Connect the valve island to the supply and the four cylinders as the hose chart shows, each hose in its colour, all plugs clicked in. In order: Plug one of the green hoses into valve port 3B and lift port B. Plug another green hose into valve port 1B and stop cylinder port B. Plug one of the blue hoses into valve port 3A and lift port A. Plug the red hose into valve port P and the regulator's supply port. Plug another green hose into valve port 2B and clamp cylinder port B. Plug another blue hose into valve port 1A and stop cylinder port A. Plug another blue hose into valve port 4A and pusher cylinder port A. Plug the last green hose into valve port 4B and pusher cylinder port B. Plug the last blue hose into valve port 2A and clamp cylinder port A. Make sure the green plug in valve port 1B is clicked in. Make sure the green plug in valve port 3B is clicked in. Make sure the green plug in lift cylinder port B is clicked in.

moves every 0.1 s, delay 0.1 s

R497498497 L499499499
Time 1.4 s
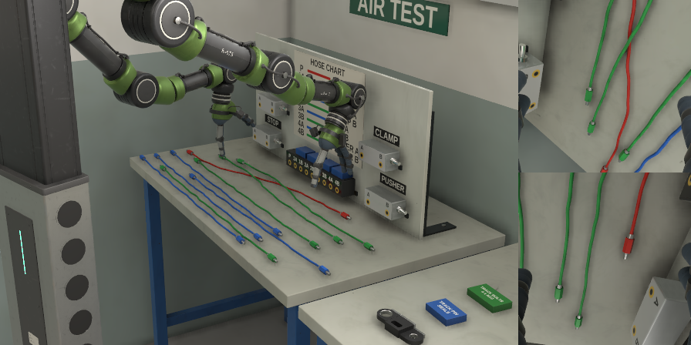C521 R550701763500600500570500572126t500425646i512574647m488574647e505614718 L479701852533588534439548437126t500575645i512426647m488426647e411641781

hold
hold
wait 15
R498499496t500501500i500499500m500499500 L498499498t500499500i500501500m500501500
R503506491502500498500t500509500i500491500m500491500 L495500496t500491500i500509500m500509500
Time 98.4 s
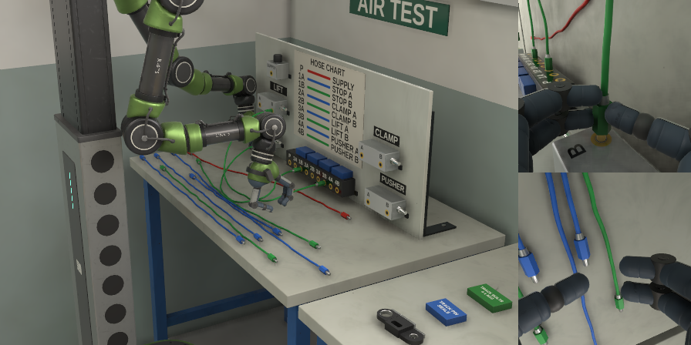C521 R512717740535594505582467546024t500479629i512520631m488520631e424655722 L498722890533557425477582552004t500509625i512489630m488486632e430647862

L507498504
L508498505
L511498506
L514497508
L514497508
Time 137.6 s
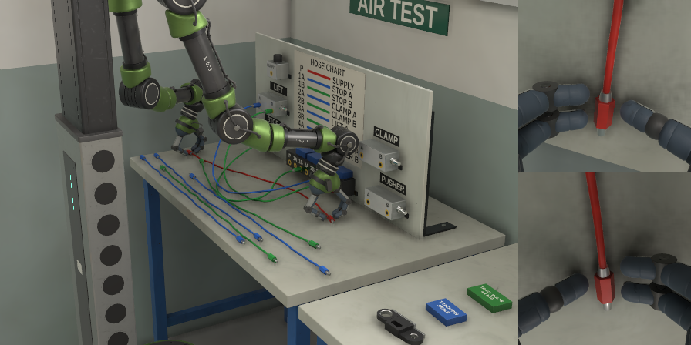C521 R550735762515599496595486527023t500480628i512520630m488520630e480654740 L435735908506599515422514439023t500520629i512480630m488480630e404658837

R500502500 L500502500
Rt500499502
Lt500502501
Rt500502502i500496500m500496500 Lt500498501i500504500m500504500
Rt500503501i500495500m500495500 Lt500497501i500505500m500505500
Rt500503501
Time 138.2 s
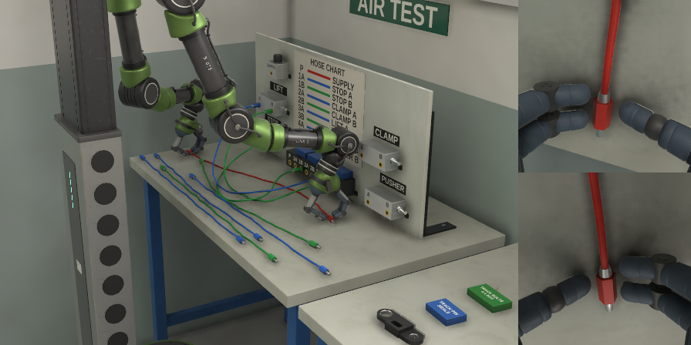C521 R550735762515599496595487527018t500482628i512518630m488518630e481654741 L435735908506599515422514439018t500518628i512483630m488482630e404658838

R500502500t500503501i500495500m500495500 Lt500497501i500505500m500505500
Rt500503501i500495500m500495500 Lt500497501i500505500m500505500
Rt500503501i500495500m500495500 Lt500497501i500505500
Rt500498502i500495500m500501500 Lt500499501i500505500m500500501
Ri500495500m500501500 Lt500501501i500500501m500501500
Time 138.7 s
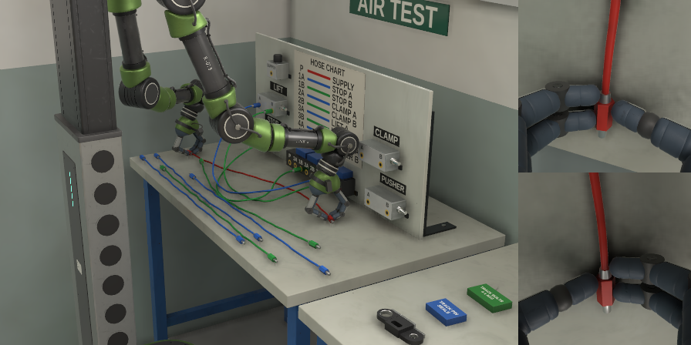C521 R550735762515599496595487527009t500486628i512512631m488513631e481654741 L435735908506599515422514439009t500514628i512488631m488487631e404658838

Rt500502499i500498498m500497498 Lt500498499i500502498m500503498
R499502499i500498498
Rt500504499m500495498 Lt500497499
Rt500502500m500497499 Li500502499m500503499
hold
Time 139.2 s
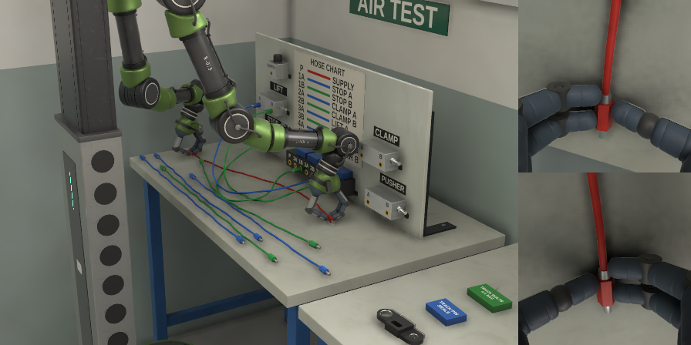C521 R550736762515599496595487527008t500487628i512511630m488513630e481654741 L435735908506599515422514439008t500513628i512489630m488487630e404658838

hold
hold
R500499499 L500498499
R499497499 L500496499
R499496499
L499497499
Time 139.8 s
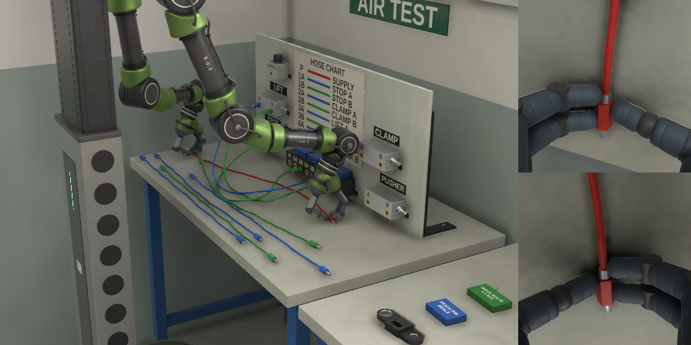C521 R550735762515599496595487527008t500486629i512511630m488513630e480654740 L435735908506599515422514439008t500514629i512489630m488488630e404658837

hold
hold
hold
R500494500500500499500 L500494500
R499488499501500497500 L499487499
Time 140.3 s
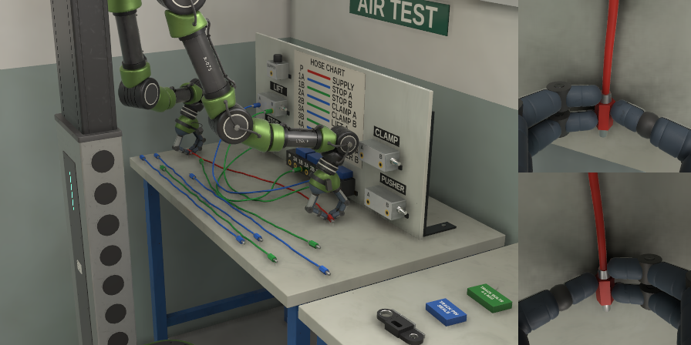C521 R550735762515599496595486527008t500486629i512511630m488512630e480654740 L435734908506599515422514439008t500514629i512489630m488488630e404658837

R496480498503500493500 L497479498503500498500
R491474495504500489500 L493473495506500497500
R484464491506500484500 L486464492510500495500
R478455488506500482500 L481456488512500493500
R471450484506500482500 L476451485513500493500
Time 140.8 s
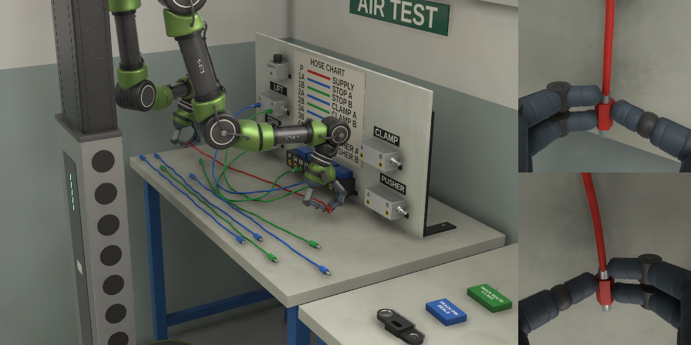C521 R547724761529596501592471526008t500486629i512511630m488512630e463658734 L433724907510597522422522441008t500513629i512489630m488488630e398659827

R467449482505500483500 L474450483513500494500
R462453480505500485500t500503499m500497499 L473453482511500496500t500497498i500502499
R460456480504500487500i500499500 L474457481510500497500m500503499
R458459480503500489500t500503499m500496499 L476462479508500498500t500496498i500503499
R460462482502498491500t500503498i500498499m500496498 L480466478507502499500m500504499
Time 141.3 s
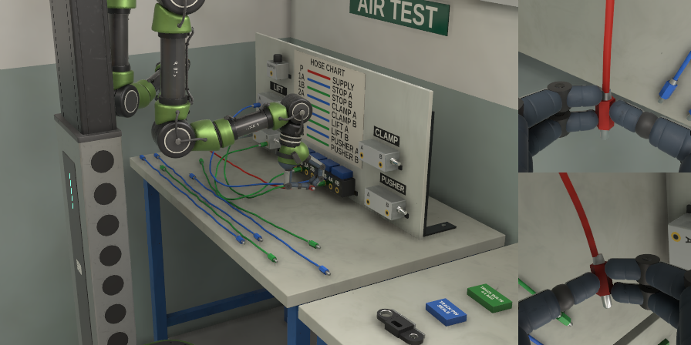C521 R533703753550586508583449523004t500489628i512509629m488511630e436658725 L422703900517591539425537446006t500512628i512490630m488488630e390657808

R467466486500492493500t500504498i500497499m500496499 L491471481505508500500t500496498i500504499m500504498
R476471491498486494500t500501502i500499501m500498501 L503476485504514501500t500496498i500503499m500506497
R485476497497481495500t500501503i500497502m500497502 L514480490502518502500t500495498i500504499
R490479501497479496500t500502503m500497502 L520484492502519502500i500504498m500507496
R495481504497479497500t500504501i500497501 L524486493501520502500t500494497
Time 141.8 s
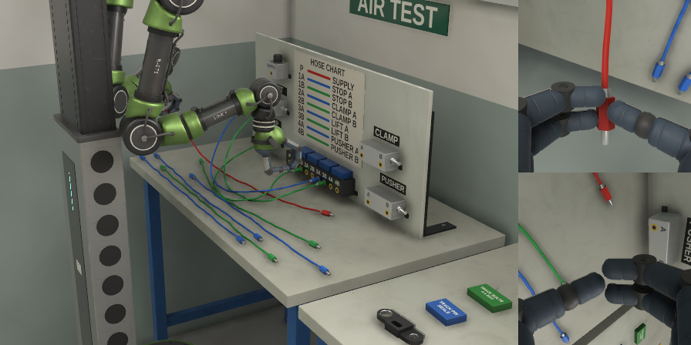C521 R521689749557581517573442536000t500491629i512506630m488506630e422654721 L421692893523588541417540462003t500511627i512492629m488488631e385655802

R497486504498484498500t500507496i500495497m500495497 L520490494501516501500t500493496i500504498m500508496
R499493502499491499500t500513490i500489493m500489493 L512494497
Rt500513490i500489493m500489493 Lt500492496i500505498m500509495
Rt500510493i500492495m500491495 Lt500492495m500510494
Rt500504499i500497499m500497499
